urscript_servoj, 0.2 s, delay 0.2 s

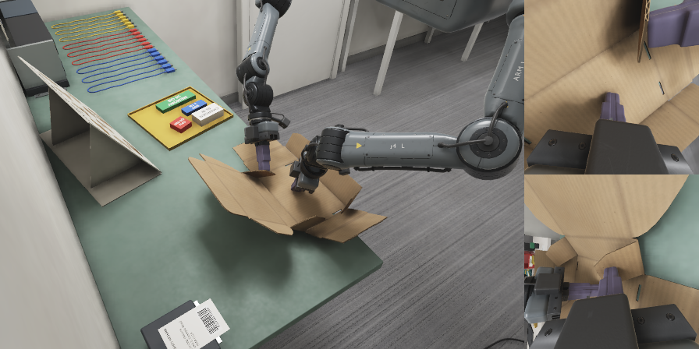R joints 24 41 -63 94 -27 -10 88, 441 -60 881, 31 68 -67, 33 -74 -59, 0. L joints 43 27 -83 87 -50 -22 90, 380 20 838, -1 -38 -92, -64 -71 30, 0. Torso joints 573. Base. Camera 891 580 1622, -41 -59 -70, -84 54 3
servoj([0.4196, 0.7129, -1.0953, 1.6339, -0.4662, -0.1721, 1.5418]) # right
rq_move(255) # right
servoj([0.7581, 0.4734, -1.4535, 1.5105, -0.8770, -0.3906, 1.5656]) # left
rq_move(255) # left
set_torso([0.573])
set_base([0.000, 0.000, 0.0000])

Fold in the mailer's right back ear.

servoj([0.2862, 0.9171, -1.0605, 1.7809, -0.3992, -0.1012, 1.5157]) # right
servoj([0.7506, 0.4733, -1.4605, 1.4976, -0.8591, -0.3983, 1.5520]) # left
rq_move(254) # left
